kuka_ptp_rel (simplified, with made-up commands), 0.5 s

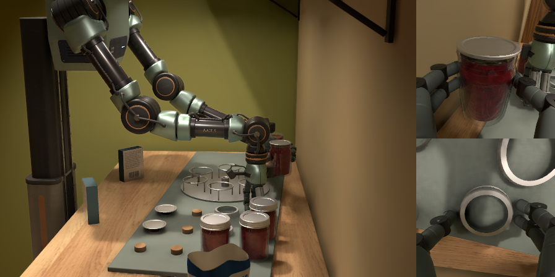R joints 27 2 61 1 -88 -105, 558 -255 33, -1 0 -100, -25 97 0, 77, tips 0 -48 146, 12 47 147, -12 46 147. L joints 30 -12 37 -94 56 158, 632 -95 153, 41 -91 -12, -91 -41 0, 61, tips 0 40 145, 12 -38 147, -12 -39 146. Torso joints 932. Base. Camera 541 -1708 587, -8 97 -23, 100 8 -1

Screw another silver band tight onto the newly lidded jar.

R: PTP_REL {A1 -0.13, A2 0.15, A3 0.13, A4 0.14, A5 0.00, A6 -0.07}
R: GRIP(62.2)
R: SET_thumb({thumb_x 0.0, thumb_y 8.5, thumb_z 0.0})
R: SET_index({index_x 0.0, index_y -8.6, index_z 0.0})
R: SET_middle({middle_x 0.0, middle_y -8.6, middle_z 0.0})
L: GRIP(46.5)
